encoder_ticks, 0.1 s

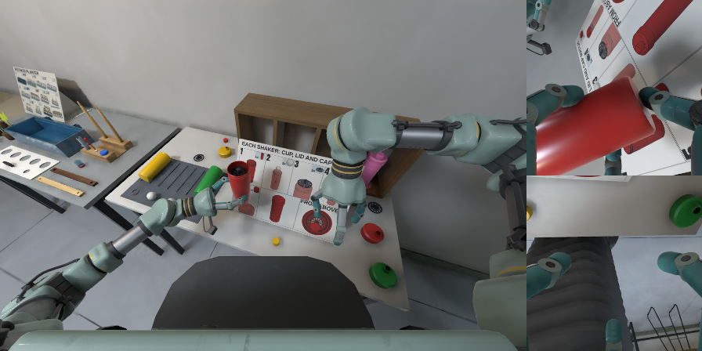R joints 94 43 -93 127 149 -116 -101, 315 -189 1026, -32 -7 -95, -68 -68 28, 91, tips 0 -54 147, 47 27 147, -47 27 147. L joints 19 45 -41 107 145 -37 -80, 451 73 964, 31 -95 0, 0 0 -100, 60, tips 0 34 146, 34 -21 146, -33 -21 146. Torso joints 413. Base. Head 0 48. Camera 104 0 1446, 67 0 -75, 0 -100 0
3119,2541,996,3496,3745,727,902,91,0,-54,147,47,27,147,-47,27,147,2260,2558,1585,3260,3692,1626,1139,60,0,34,146,34,-21,146,-33,-21,146,413,0,0,2048,2048,2595

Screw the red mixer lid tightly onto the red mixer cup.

3094,2663,965,3496,3680,708,919,92,0,-54,146,46,26,147,-46,27,147,2260,2558,1585,3261,3692,1626,1140,44,0,23,143,0,-12,132,0,-10,132,413,0,0,2048,2049,2594
